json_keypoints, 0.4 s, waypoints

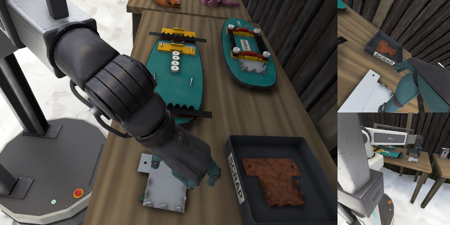R 610 -353 946, 1 0 -100, 99 -14 1, 93, tips 15 -10 122, 24 104 119, 6 105 123, -9 31 78, -18 32 70. Base. Camera 555 -562 1338, 3 68 -73, 99 7 10
{"arm": {"points": [609.0, -353.3, 1066.4, 553.9, -344.9, 946.0, 665.9, -360.5, 946.8], "thumb": [14.8, -9.8, 122.4], "index": [23.5, 103.7, 119.0], "middle": [6.4, 105.3, 122.9], "ring": [-8.7, 31.4, 78.3], "little": [-18.1, 32.0, 70.0]}, "base": [0.0, 0.0, 0.000]}

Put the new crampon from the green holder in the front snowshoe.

{"arm": {"points": [583.6, -357.3, 1019.3, 527.2, -348.7, 899.6, 638.9, -366.3, 899.1], "thumb": [14.7, -9.8, 122.3], "index": [23.5, 103.7, 119.4], "middle": [6.5, 105.1, 122.9], "ring": [-9.1, 30.7, 77.9], "little": [-17.9, 32.2, 70.6]}}
